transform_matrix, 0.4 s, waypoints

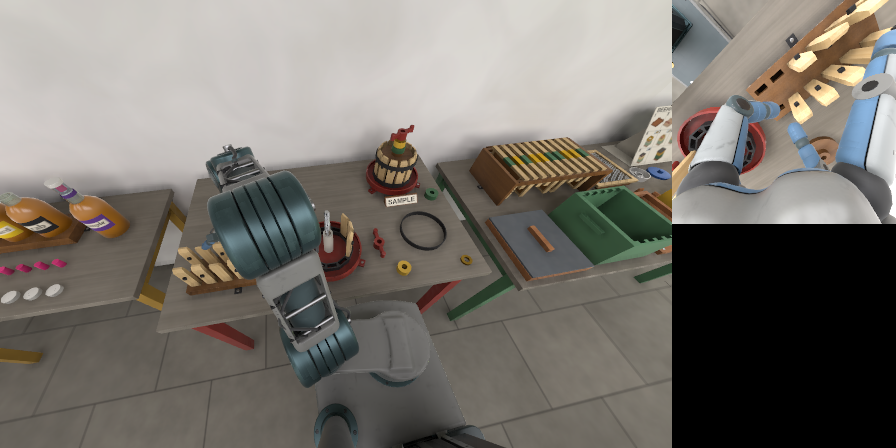R 411 320 185, -1 11 -99, 100 8 -1, 23, tips 0 -21 157, 124 0 138, 0 21 157, -124 0 138. Base. Head -12 54. Camera 11 149 761, 58 -12 -81, -21 -98 0
matrix: -0.077 0.997 -0.015 0.411 0.991 0.078 0.112 0.320 0.113 -0.006 -0.994 0.185; gripper: 0.023; thumb: 0.000 -0.021 0.157; index: 0.124 0.000 0.138; middle: 0.000 0.021 0.157; ring: -0.124 0.000 0.138
base: 0.000 0.000 0.000
head: -0.209 0.942

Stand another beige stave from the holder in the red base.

matrix: 0.028 1.000 0.004 0.447 0.992 -0.028 0.121 0.339 0.121 0.001 -0.993 0.149; gripper: 0.021; thumb: 0.000 -0.018 0.157; middle: 0.000 0.019 0.157; ring: -0.123 0.000 0.139
base: 0.000 0.000 0.001
